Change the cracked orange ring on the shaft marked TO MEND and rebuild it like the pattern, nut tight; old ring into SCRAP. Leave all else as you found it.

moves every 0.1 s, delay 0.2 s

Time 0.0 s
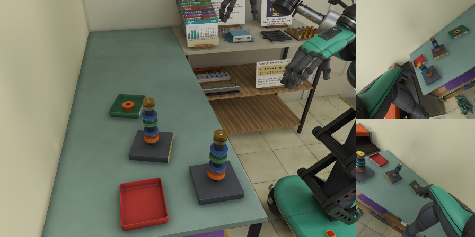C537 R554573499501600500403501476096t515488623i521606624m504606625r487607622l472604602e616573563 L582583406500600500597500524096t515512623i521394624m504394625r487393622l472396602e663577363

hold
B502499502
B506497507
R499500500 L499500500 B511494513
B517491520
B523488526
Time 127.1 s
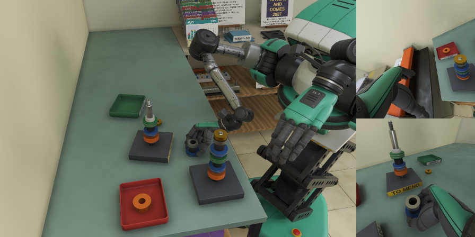C537 R513671432456579458431500572025t516518624i515574625m506543569r490540562l480539556e523600504 L563603367500600500579500561096t515512623i521394624m504394625r487393622l472396602e638614355

R500491500m500500497r500500497l500500498
R501483500
R501476501m500500497r500501498l500501498
R498468502
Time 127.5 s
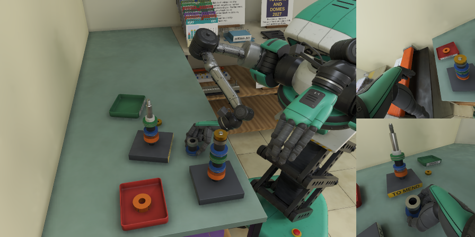C537 R513667432456579458431500572025t516518624i514574625m506543566r491540558l479540553e524598505 L563603367500600500579500561096t515512623i521394624m504394625r487393622l472396602e638614355

R495462504
R489461508m500501499r499501499l500501499
R484462513e506487527
R480463515e506490529
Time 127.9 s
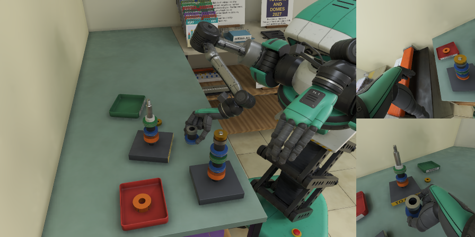C537 R511652434456579458431500572025t516518624i514574625m506544563r490541557l479541552e525593512 L563603367500600500579500561096t515512623i521394624m504394625r487393622l472396602e638614355

R479464515m500501500r500502499l500501500e506493528
R479464515e506495526
R479464515e507495524
R479464516
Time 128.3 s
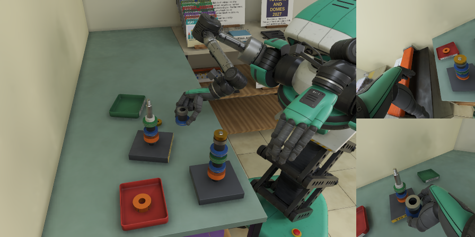C537 R502637441456579458431500572026t516518624i514574625m506545563r490543556l478542551e528590525 L563603367500600500579500561096t515512623i521394624m504394625r487393622l472396602e638614355

R480465516
R481467513
R483471510
R484476504
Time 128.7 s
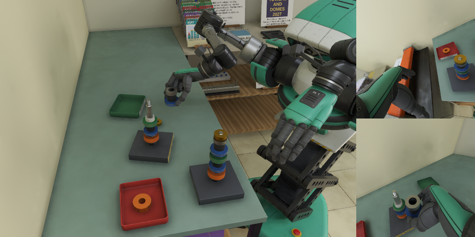C537 R493622447456579458431500572026t516518624i514574625m506545563r490543556l478542551e530589533 L563603367500600500579500561096t515512623i521394624m504394625r487393622l472396602e638614355

R485482498
R489489495
R494494495
R498497497
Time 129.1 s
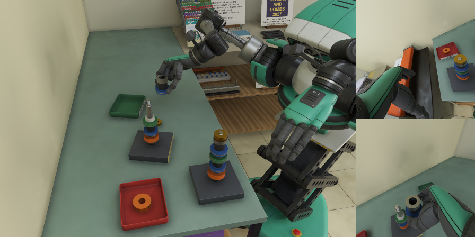C537 R487614447456579458431500572026t516518624i514574625m506545563r490543556l478542551e531588533 L563603367500600500579500561096t515512623i521394624m504394625r487393622l472396602e638614355

hold
hold
R500499500
hold
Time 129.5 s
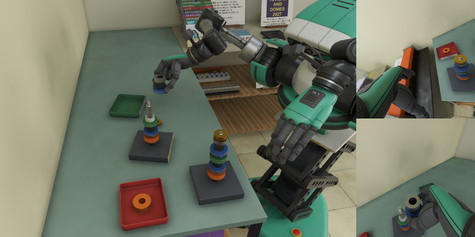C537 R486613446456579458431500572026t516518624i514574625m506545563r490543556l478542551e531587531 L563603367500600500579500561096t515512623i521394624m504394625r487393622l472396602e638614355

R499499499
R497499497
R492498492
R486498486
R483498483
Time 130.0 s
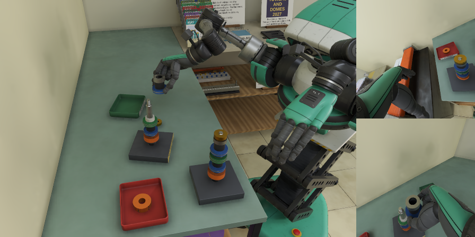C537 R485613445456579458431500573026t516518624i514574625m506545563r490543556l478542551e530587531 L563603367500600500579500561096t515512623i521394624m504394625r487393622l472396602e638614355

R484498485
R488500489
R493505494e500498494
R497510497
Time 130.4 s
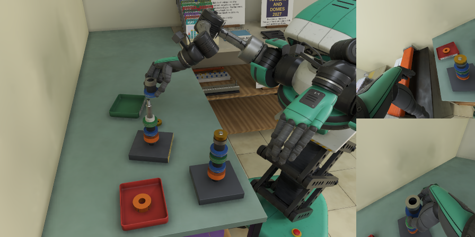C537 R478613439456579458431500573026t516518624i514574625m506545563r490543556l478542551e529586524 L563603367500600500579500561096t515512623i521394624m504394625r487393622l472396602e638614355

R500514499t500519496i503481496
R500517500
R500517500
R501519501
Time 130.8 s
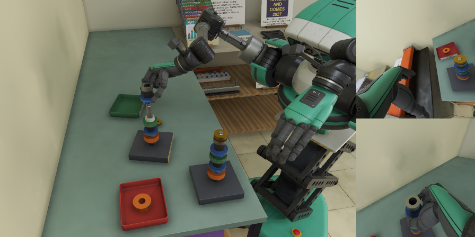C537 R476617437456579458431500573026t515518624i515574625m506545563r490543556l478542551e529586522 L563603367500600500579500561096t515512623i521394624m504394625r487393622l472396602e638614355

R501520501
R501521500
R500520500
R500516500
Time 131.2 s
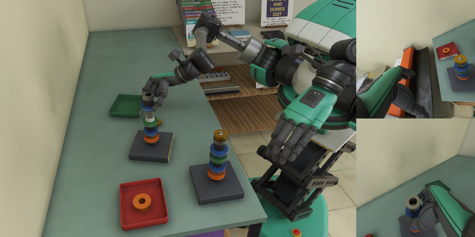C537 R476626437456579458431500572026t514519624i515574625m506545563r490543556l478542551e527589522 L563603367500600500579500561096t515512623i521394624m504394625r487393622l472396602e638614355

R500512500t503519496
R501506501t502510499i501490499
R501502501t499500500i500499500
Rt499499500i500501500
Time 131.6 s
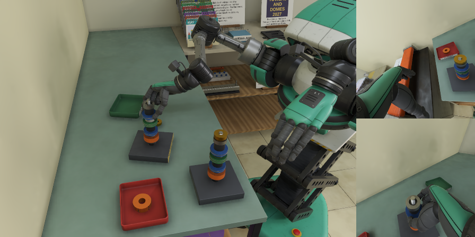C537 R476633437456579458431500572026t514519624i515574625m506545563r490543556l478542551e526592522 L563603367500600500579500561096t515512623i521394624m504394625r487393622l472396602e638614355

R500498500t499499500i500501500
Rt500501500
Rt500500499
Rt500494500i500506500m500499502r500499502l500499501
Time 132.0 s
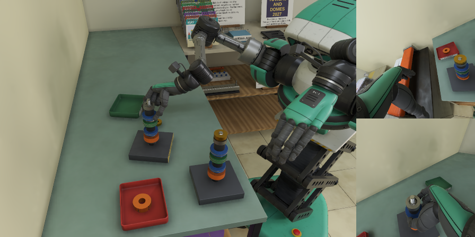C537 R476634437456579458431500573029t514516624i515576625m506545563r490543556l478542551e526592522 L563603367500600500579500561096t515512623i521394624m504394625r487393622l472396602e638614355

Rt501488500i500512500m500499506r500498504l500498503
Rt501490501r500499503l501498506
Rt501495500i500505500m500500506r500499506l500500504
Rm500500506l500500502
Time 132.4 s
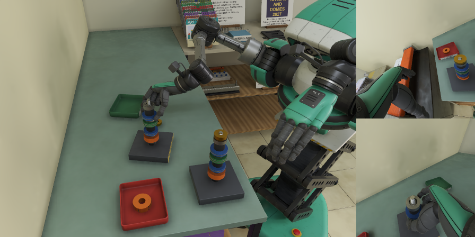C537 R476634437456579458431500573043t515507624i515586626m506544568r490541559l478540554e526592522 L563603367500600500579500561096t515512623i521394624m504394625r487393622l472396602e638614355

Rt500501500r500499505l500500502
Rr500500502
Rr500500502
Rl500500501
hold
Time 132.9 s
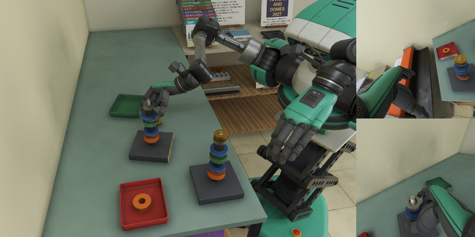C537 R476634437456579458431500572044t515507624i515587626m506544574r490541566l478540558e526592522 L563603367500600500579500561096t515512623i521394624m504394625r487393622l472396602e638614355

hold
R505498504t500497500i500503500
R510496509l501499501
R517493516
R522490521
R521484520e508494521
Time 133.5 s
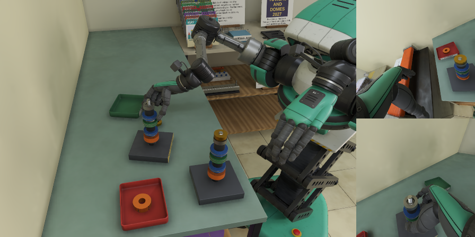C537 R479633439456579458431500572047t515504625i515590626m506544574r490541566l478539559e527592527 L563603367500600500579500561096t515512623i521394624m504394625r487393622l472396602e638614355

R516478515e508492514
R509480507
R503486502
R500492500
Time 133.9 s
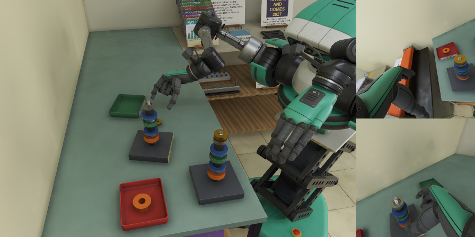C537 R486626446455579457431500572048t515504625i515590626m506544574r490541566l479539560e529590533 L563603367500600500579500561096t515512623i521394624m504394625r487393622l472396602e638614355

hold
hold
hold
Rt500498500i501503500m500500505
Rt500493500i504508500m499503522
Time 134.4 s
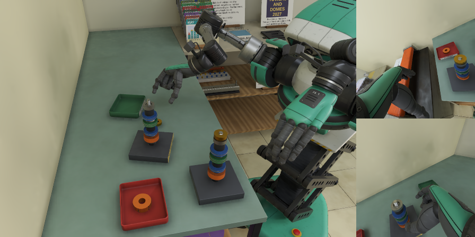C537 R487622447456579458431500572048t515504625i515590626m506544574r490541566l479539560e530590533 L563603367500600500579500561096t515512623i521394624m504394625r487393622l472396602e638614355

Rt500488499i506513499m498525542
Rt500487498i507512498m500549543
Rt500490499i505508499m501557528
Rm502536508
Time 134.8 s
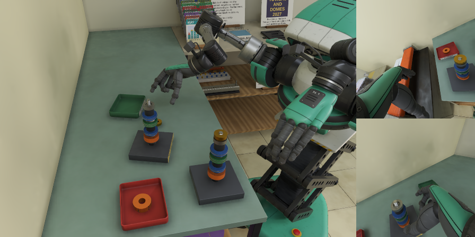C537 R487622447456579458431500573068t515495624i520601625m505555608r490541566l479539560e530590533 L563603367500600500579500561096t515512623i521394624m504394625r487393622l472396602e638614355

Rm501519500
hold
R500500501t500503501i500494501m500496500
R499503504502498498500t500508501i500488501m500488500
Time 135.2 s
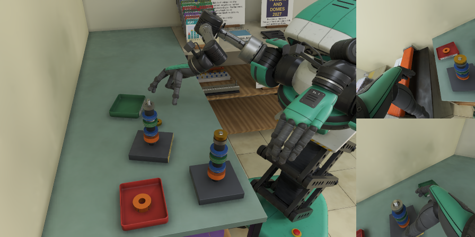C537 R487622447456579458431500573096t515488623i524606624m506605625r490541566l479539560e530590533 L563603367500600500579500561096t515512623i521394624m504394625r487393622l472396602e638614355

R497508508505495497500t500511501i500485500m500487500
R494514514508492495500t500512500i500488500m500487500
R493519518511490493500t500512500i500488500m500488500
R492521520513489492500t500512500i500493500m500495500
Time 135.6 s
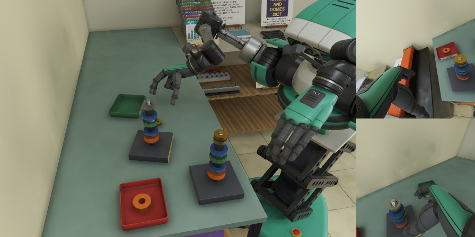C537 R486626450462584461426498568077t515499624i524590625m506591625r490541566l479539560e530592537 L563603367500600500579500561096t515512623i521394624m504394625r487393622l472396602e638614355

R492521520513489492500t500507500i500495500m500495500
R492520519512489493500t500505500
R493521519512489493500t501509500i500494500m500494500r500500499l500500499
R493521519512489493500t500502500i500500501m500499500r500499500l501500500
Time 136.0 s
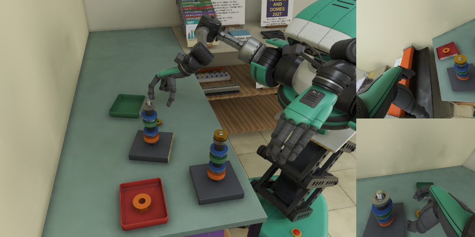C537 R483636459478594473416496554058t515510624i524582625m506583625r490541566l479539560e530597543 L563603367500600500579500561096t515512623i521394624m504394625r487393622l472396602e638614355

R492521519513489492500i500501500l500500501
R492523519513489492500t500497500r500500501l500500501
R493525518512490493500
R494529515510491494500
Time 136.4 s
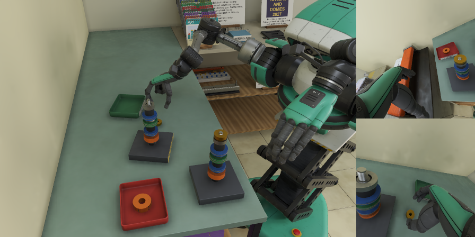C537 R480646468493599489407498538055t515512624i524582625m506582625r490540566l479539560e531601547 L563603367500600500579500561096t515512623i521394624m504394625r487393622l472396602e638614355

R495532511507493496500
R498526505504497498500
R500518502
R500508500500500500500
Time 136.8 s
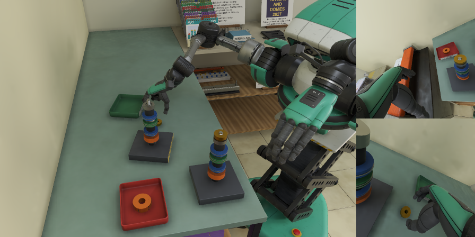C537 R478658474500600500404500528055t515512624i524582625m506582625r490540566l479539560e531605548 L563603367500600500579500561096t515512623i521394624m504394625r487393622l472396602e638614355

hold
hold
R501504500t500503500i500497500m500497500
R500509500t500509500i500496500m500496500r500500499l500500499
R500515500t500502500i500498500m500498500
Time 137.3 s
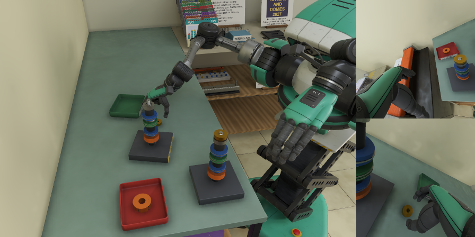C537 R478661474500600500404500528055t515512624i524582625m506582625r490540566l479539560e530606548 L563603367500600500579500561096t515512623i521394624m504394625r487393622l472396602e638614355

R500519500
R500518500
R500512500t500499500
R500506500r500500501l500500501
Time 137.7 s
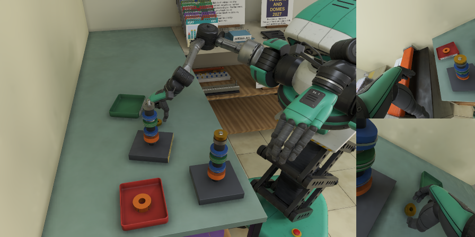C537 R478668474500600500404500528049t515515624i524579625m506579625r490540566l478539559e530608547 L563603367500600500579500561096t515512623i521394624m504394625r487393622l472396602e638614355

hold
hold
hold
Rt500503500i500499500m500499500
